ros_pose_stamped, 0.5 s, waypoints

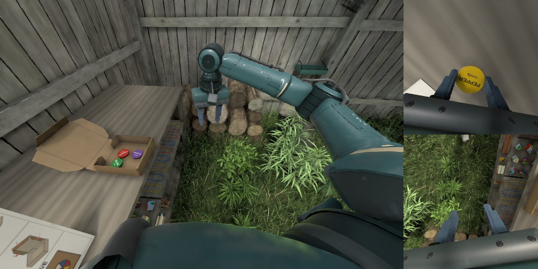R 481 -224 1082, 0 -1 -100, 16 99 -1, 50. L 193 716 880, -4 -9 -100, 98 19 -6, 52. Base. Camera 105 -33 1407, 67 -29 -69, -39 -92 0
right_pose: {position: {x: 0.4811, y: -0.2241, z: 1.0819}, orientation: {x: 0.079, y: 0.997, z: -0.005, w: 0.000}}
right_gripper: {position: 0.0504}
left_pose: {position: {x: 0.1934, y: 0.7164, z: 0.8802}, orientation: {x: 0.636, y: 0.771, z: -0.046, w: 0.012}}
left_gripper: {position: 0.0516}
base: {forward: 0.0000, left: 0.0000, turn_left: 0.000}

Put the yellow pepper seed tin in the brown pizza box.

right_pose: {position: {x: 0.4813, y: -0.2241, z: 1.0818}, orientation: {x: 0.079, y: 0.997, z: -0.005, w: 0.000}}
left_pose: {position: {x: 0.3397, y: 0.5853, z: 0.8966}, orientation: {x: 0.798, y: 0.591, z: -0.100, w: 0.066}}
left_gripper: {position: 0.0421}
